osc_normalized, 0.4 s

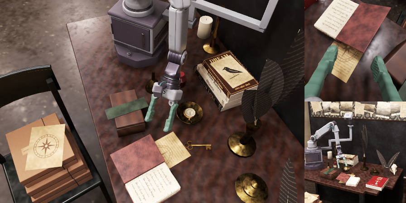R 373 276 114, 65 5 -76, -21 -95 -24, 63. Camera 776 460 836, -52 -27 -81, -46 89 0

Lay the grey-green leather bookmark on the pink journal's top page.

[-0.304, -0.280, 0.079, -0.111, 0.260, -0.412, -0.27]
